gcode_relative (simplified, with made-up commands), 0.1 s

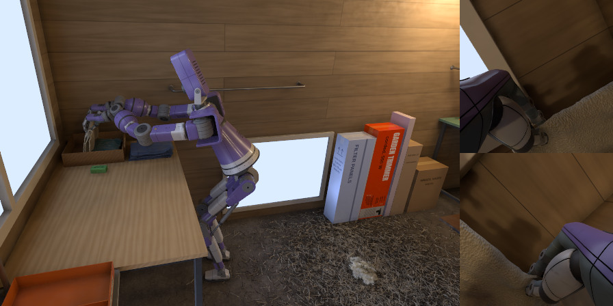R 833 -202 202, 53 -10 -84, 84 18 51, 0, tips 14 37 125, 21 51 126, 4 52 126, -13 47 122. L 780 -20 200, 52 -3 -85, -84 -18 -51, 1, tips 15 -35 125, 22 -52 126, 1 -50 127, -13 -47 121. Base. Camera -62 1725 837, 0 -92 -40, -100 -1 2

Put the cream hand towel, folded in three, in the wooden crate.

T1 G91 G1 X-8.4 Y-2.0 Z-8.7 A-0.1 B1.4 C0.0 S0.0
T2 G91 G1 X-8.4 Y-2.2 Z-8.8 A-0.3 B1.3 C0.0 S0.0
